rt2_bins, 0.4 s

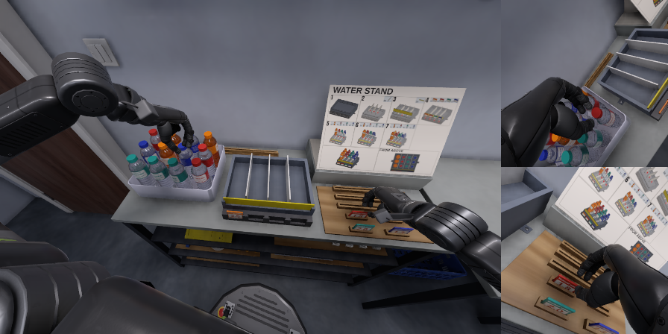R 469 -242 82, 14 3 -99, 97 22 14, 16, tips 15 32 124, 24 62 125, 6 62 125, -10 40 66, -21 39 59. L 370 323 282, 0 0 -100, -98 20 0, 15, tips 15 -32 125, 24 -62 125, 7 -62 126, -10 -40 66, -21 -39 59. Base. Head 19 45. Camera 93 27 586, 63 23 -74, 32 -95 -2

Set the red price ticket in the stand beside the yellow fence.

0 128 129 125 128 129 129 214 128 128 128 128 128 128 128 128 128 128 128 128 128 128 128 128 128 128 128 128 128 216 128 128 128 128 128 128 128 128 128 128 128 128 128 128 128 128 128 128 128 128
